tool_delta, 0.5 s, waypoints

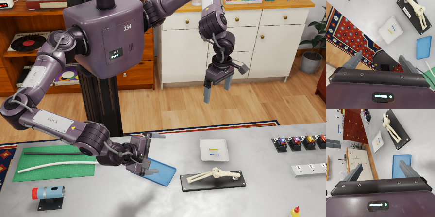R -16 785 685, 65 56 50, -18 76 -62, 110. L 205 692 907, 0 100 0, -73 0 -68, 110. Camera 927, 0 65 76, 100 0 0

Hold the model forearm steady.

R548489589465477454500 L500500500500500500500
